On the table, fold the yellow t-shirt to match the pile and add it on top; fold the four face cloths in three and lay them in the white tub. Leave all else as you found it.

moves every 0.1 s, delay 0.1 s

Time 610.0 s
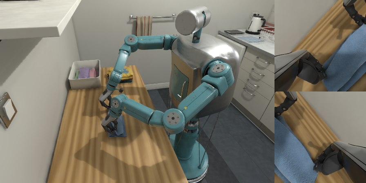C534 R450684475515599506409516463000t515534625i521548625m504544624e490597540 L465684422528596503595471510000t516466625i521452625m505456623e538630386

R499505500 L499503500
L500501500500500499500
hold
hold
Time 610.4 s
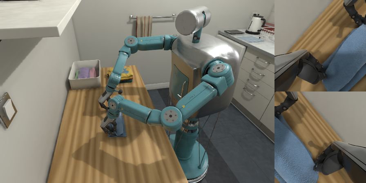C534 R449687475516598506409517463000t515534625i521548625m504544624e490598539 L465685422532595503594468510000t516466625i521452625m505456623e537629388

L499499500t504459479i496526485m501510494
L498499499t502471487i498515492m500500498
L497499499t500496497i500490501m499483502
Lt499515500i500476501m500471503
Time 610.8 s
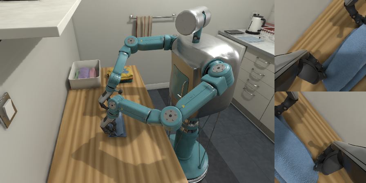C534 R449687475516599506409517463000t515534625i521548625m504544624e490598539 L464685421532595503594468510000t516465624i521451625m504455623e537629388

L498500500t499519501i500477501m500476502
L497500499t499518501i500479499m500481500
L497499499t500507500i500492499m500492500
L498499500t500501500i500496499m500497500
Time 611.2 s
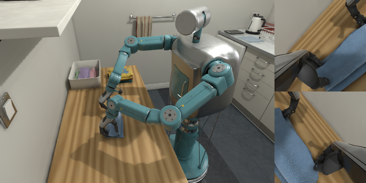C534 R449687475516599506409517463000t515534625i521548625m504544624e490598539 L463685421532595503594467510041t515482625i521426625m504426625e536629389

L498499500
L498500499
L498500499i500500501
hold
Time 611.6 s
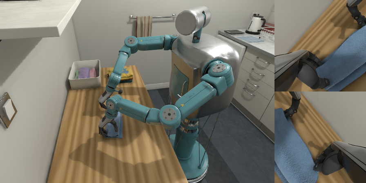C534 R449687475516599506409517463000t515534625i521548625m504544624e490598539 L462685421532595503594467510042t515482625i521424625m504425625e535628390

Li500501500
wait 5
L499498500
L498495500
L496495499
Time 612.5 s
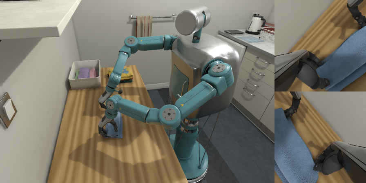C534 R449687475516599506409517463000t515534625i521548625m504544624e490598539 L462684421532595503594468510042t515482625i521425625m504425625e535628390

L494497498
L492499498
L490500498
L490500498
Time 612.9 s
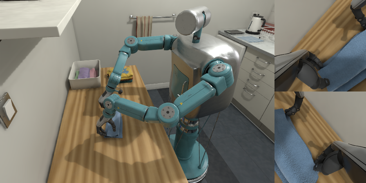C534 R449687475516599506409517463000t515534625i521548625m504544624e490598539 L459683420532595503594467510042t515482625i521425625m504425625e534627391

L490500498
L491503498
L493505498
L496506499
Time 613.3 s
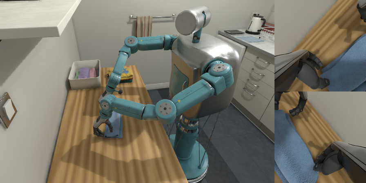C534 R449687475516599506409517463000t515534625i521548625m504544624e490598539 L455684419533594503594467510042t515482625i521425625m504425625e531625395

L497505499
hold
hold
R500501500m501494496
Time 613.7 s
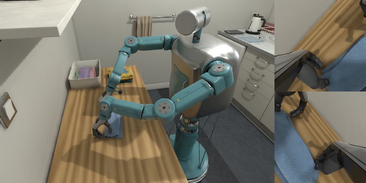C534 R449687475516598506409517463000t514538624i522549625m505540622e490598539 L454685419532595503594467510042t515482625i521425625m504425625e530625397

hold
hold
Rt507539478
hold
Rt506530481i496477486
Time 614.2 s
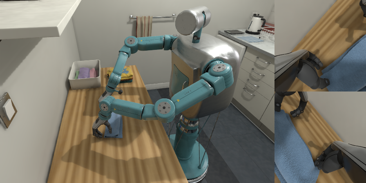C534 R449687475516598506409517463000t514547622i521544623m504543623e490598539 L454685419532595503594468510042t515482625i521425625m504425625e530625397

hold
L500502501501500500500
L500505502
L500505502
hold
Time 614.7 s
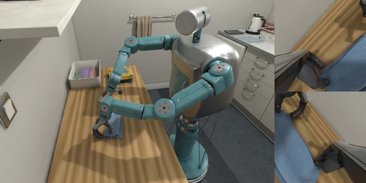C534 R449687475516599506409517463000t514547622i521544624m504543623e490598539 L454686419532595504594467509042t515482625i521425625m504425625e530625397

L500501500
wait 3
L500501500
hold
L500501500
hold
hold
Lt500494499i500504500m500505500
L501502500
